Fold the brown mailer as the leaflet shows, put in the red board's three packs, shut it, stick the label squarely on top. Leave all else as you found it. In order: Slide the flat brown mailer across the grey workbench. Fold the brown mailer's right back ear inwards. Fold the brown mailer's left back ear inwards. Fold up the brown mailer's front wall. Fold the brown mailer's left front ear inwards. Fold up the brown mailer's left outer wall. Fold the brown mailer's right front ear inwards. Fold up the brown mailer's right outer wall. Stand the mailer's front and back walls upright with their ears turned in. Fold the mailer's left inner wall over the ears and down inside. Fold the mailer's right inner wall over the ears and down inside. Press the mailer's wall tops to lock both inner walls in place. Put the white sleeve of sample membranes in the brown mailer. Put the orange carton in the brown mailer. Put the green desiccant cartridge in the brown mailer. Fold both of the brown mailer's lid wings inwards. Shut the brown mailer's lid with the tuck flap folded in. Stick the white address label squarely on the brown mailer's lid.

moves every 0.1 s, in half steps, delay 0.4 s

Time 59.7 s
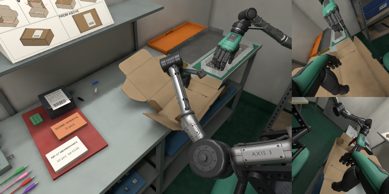C542 R589627445494600494430492429068t515505625i521588625m504588625r488589621l472590609e678616446 L538640415500600499452500413068t515495624i521412625m504412625r488411621l473412610e540610316

hold
R502500500
L500498498
hold
hold
hold
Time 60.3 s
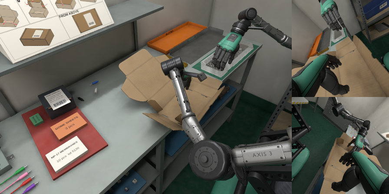C542 R589627445494600494430492429068t515505625i521588625m504588625r488589621l472590609e678616446 L538641415500600500452500412068t515495624i521412625m504412625r488411621l473412610e541612316

Rt503502500i500503500
Rt528517500i501516497m500509501r499503500
Rt551542488i503536488m500526499r499515499l498505498
Rt550564470i504544478m500548489r497534493l493517491
Rt520572456i504534478m500550479r496542485l491524485
Rt491558461i502516486m500533480r497532483l490528477
Ri501508492
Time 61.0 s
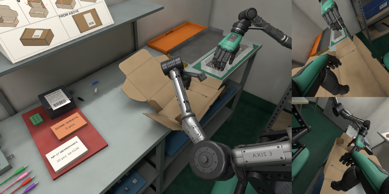C542 R589627445494600494430492429068t524510625i522594624m504591626r488589621l472590609e678616446 L538641415500600500452500412068t515495624i521412625m504412625r488411621l473412610e541612316

Rt486513493m500505494r499509491l497509490
Rt492504499r499507493l499504495
R503504508500506498500l499502497
R509518523501520496500
R513530534503532495500
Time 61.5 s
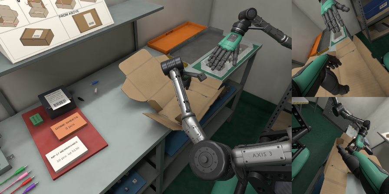C542 R589627445494600494430492429031t563600575i526641599m504651605r483638604l461619590e678616446 L538641415500600500452500412068t515495624i521412625m504412625r488411621l473412610e541612316

R514532538503538495500 L502500500
R510532539503538493500
R507532537503538493500
R505532536505538493500
R503534534505538493500
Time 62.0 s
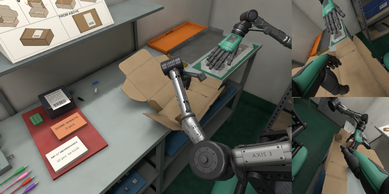C542 R591630450496600496421494439029t555604574i527644597m504653602r482645597l460620589e682616444 L538641415500600500452500412068t515495624i521412625m504412625r488411621l473412610e541612316

R501546532503534493500
R498566529503530495500
R497584521504522497500
R499598510502512498500
R500592502502504500500
